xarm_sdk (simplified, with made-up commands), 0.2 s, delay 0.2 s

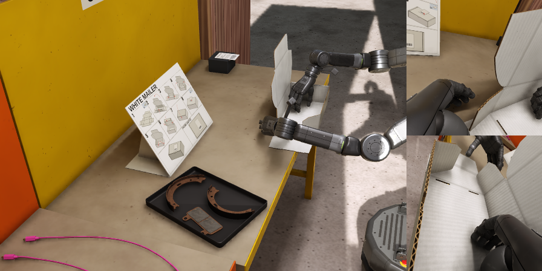R 606 -34 817, 0 0 -100, 47 88 0, 56, tips 15 12 125, 22 84 125, 4 81 125, -13 82 122, -27 83 109. L 651 218 855, -16 -81 -57, -98 19 0, 92, tips 16 6 124, 21 -100 125, 4 -100 125, -12 -101 122, -28 -101 104. Base. Camera 263 1812 1810, 35 -78 -52, -92 -39 -5
right.set_servo_cartesian([606.5, -34.3, 817.2, -179.9, 0.3, 151.9])
right.set_gripper_position(494)
right.move_thumb(15.2, 11.7, 124.6)
right.move_index(21.5, 84.4, 125.2)
right.move_middle(4.0, 80.6, 125.0)
right.move_ring(-12.8, 82.0, 121.7)
right.move_little(-27.5, 83.5, 109.1)
left.set_servo_cartesian([651.1, 217.8, 855.4, 179.9, -55.2, -101.1])
left.set_gripper_position(812)
left.move_thumb(15.6, 6.4, 124.1)
left.move_index(20.7, -100.3, 125.4)
left.move_middle(4.2, -100.4, 125.5)
left.move_ring(-12.4, -101.0, 121.6)
left.move_little(-28.2, -100.5, 104.4)
base.move(0.0, 0.0, 0.0)

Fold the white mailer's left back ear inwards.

right.set_servo_cartesian([604.8, -36.8, 803.3, -179.4, 0.1, 152.0])
right.set_gripper_position(305)
right.move_thumb(16.1, 26.7, 123.1)
right.move_index(20.5, 75.8, 124.9)
right.move_middle(4.1, 77.7, 125.0)
right.move_ring(-12.8, 82.5, 121.7)
right.move_little(-27.4, 84.0, 109.2)
left.set_servo_cartesian([609.6, 201.5, 851.3, 180.1, -55.2, -103.3])
left.set_gripper_position(810)
left.move_thumb(15.4, 6.3, 124.2)
left.move_index(20.6, -99.8, 125.3)
left.move_middle(4.1, -100.5, 125.5)
left.move_ring(-12.4, -101.1, 121.6)
left.move_little(-28.3, -100.6, 104.4)
base.move(-0.1, 0.0, 0.0)
